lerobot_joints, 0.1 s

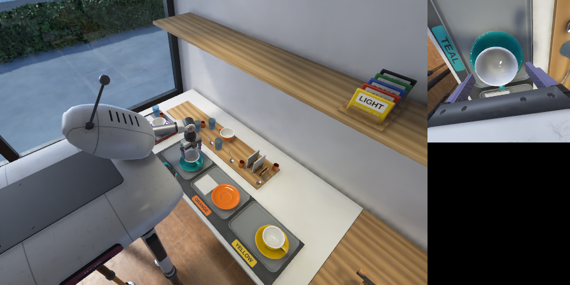R joints -98 95 92 120 87 86 69, 571 263 114, 0 0 -100, 100 0 0, 110. Torso joints 634. Base. Camera 88 -490 1123, 46 52 -72, 76 -65 1
{"j1.pos": -98.1, "j2.pos": 94.8, "j3.pos": 92.3, "j4.pos": 119.6, "j5.pos": 86.9, "j6.pos": 85.8, "j7.pos": 68.8, "grip.pos": 100, "t1.pos": 634.0, "forward.pos": 0.0, "left.pos": 0.0, "turn_left.pos": 0.0}

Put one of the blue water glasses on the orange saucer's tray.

{"j1.pos": -98.0, "j2.pos": 95.0, "j3.pos": 92.0, "j4.pos": 119.4, "j5.pos": 86.5, "j6.pos": 86.0, "j7.pos": 68.9, "grip.pos": 100, "t1.pos": 634.0, "forward.pos": 0.0, "left.pos": 0.3, "turn_left.pos": 0.0}
